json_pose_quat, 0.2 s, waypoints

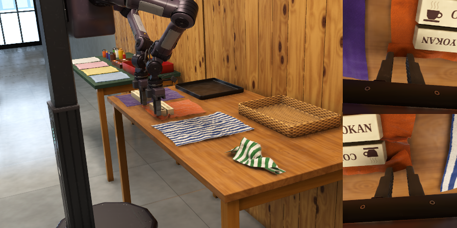R 283 -113 33, 0 0 -100, -5 -100 0, 22. L 292 88 33, 0 0 -100, -5 -100 0, 21. Base. Camera -367 -1773 588, 38 87 -30, 91 -41 -6
{"right": {"position": [0.283, -0.113, 0.033], "rotation": [0.001, -1.000, 0.023, 0.001], "gripper": 0.022}, "left": {"position": [0.292, 0.088, 0.033], "rotation": [0.000, 1.000, -0.024, -0.001], "gripper": 0.021}, "base": [0.000, 0.000, 0.000]}

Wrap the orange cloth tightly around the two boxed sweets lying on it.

{"right": {"position": [0.283, -0.114, 0.026], "rotation": [0.002, -1.000, 0.023, 0.000]}, "left": {"position": [0.291, 0.087, 0.025], "rotation": [0.001, 1.000, -0.025, 0.000]}}
